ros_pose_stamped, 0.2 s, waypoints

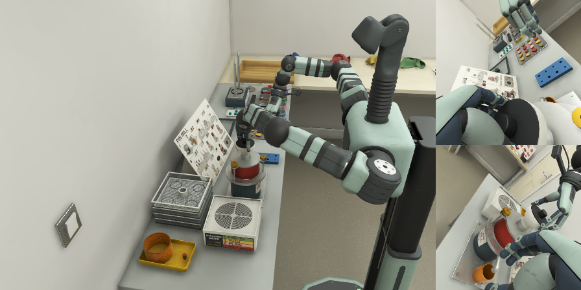R 384 -426 265, 0 1 -100, 37 93 1, 35, tips 13 15 104, 20 63 106, 5 63 105, -8 34 56. L 486 -233 270, -5 -2 -100, -34 94 -1, 78, tips 12 7 104, 17 -84 106, 3 -82 106, -10 -79 102. Base. Camera 303 1048 1118, 19 -81 -55, -98 -20 -5
right_pose: {position: {x: 0.3838, y: -0.4261, z: 0.2655}, orientation: {x: -0.188, y: -0.982, z: -0.004, w: 0.000}}
right_gripper: {position: 0.0353}
right_thumb: {thumb_x: 0.0128, thumb_y: 0.0153, thumb_z: 0.1044}
right_index: {index_x: 0.0201, index_y: 0.0632, index_z: 0.1055}
right_middle: {middle_x: 0.0051, middle_y: 0.0633, middle_z: 0.1051}
right_ring: {ring_x: -0.0084, ring_y: 0.0337, ring_z: 0.0555}
left_pose: {position: {x: 0.4857, y: -0.2332, z: 0.2703}, orientation: {x: 0.171, y: -0.985, z: 0.008, w: 0.027}}
left_gripper: {position: 0.0776}
left_thumb: {thumb_x: 0.0118, thumb_y: 0.0074, thumb_z: 0.1042}
left_index: {index_x: 0.0174, index_y: -0.0839, index_z: 0.1059}
left_middle: {middle_x: 0.0034, middle_y: -0.0818, middle_z: 0.1055}
left_ring: {ring_x: -0.0101, ring_y: -0.0791, ring_z: 0.1020}
base: {forward: 0.0000, left: 0.0000, turn_left: 0.000}

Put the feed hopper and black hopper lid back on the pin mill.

right_pose: {position: {x: 0.3839, y: -0.4262, z: 0.2654}, orientation: {x: -0.188, y: -0.982, z: -0.004, w: 0.001}}
right_gripper: {position: 0.0351}
right_thumb: {thumb_x: 0.0125, thumb_y: 0.0150, thumb_z: 0.1045}
right_index: {index_x: 0.0200, index_y: 0.0629, index_z: 0.1057}
right_middle: {middle_x: 0.0050, middle_y: 0.0632, middle_z: 0.1056}
right_ring: {ring_x: -0.0084, ring_y: 0.0337, ring_z: 0.0556}
left_pose: {position: {x: 0.4851, y: -0.2338, z: 0.2714}, orientation: {x: 0.169, y: -0.985, z: 0.007, w: 0.027}}
left_gripper: {position: 0.0771}
left_thumb: {thumb_x: 0.0120, thumb_y: 0.0057, thumb_z: 0.1047}
left_index: {index_x: 0.0174, index_y: -0.0849, index_z: 0.1059}
left_middle: {middle_x: 0.0034, middle_y: -0.0828, middle_z: 0.1055}
left_ring: {ring_x: -0.0101, ring_y: -0.0810, ring_z: 0.1020}
base: {forward: -0.0001, left: -0.0001, turn_left: 0.000}
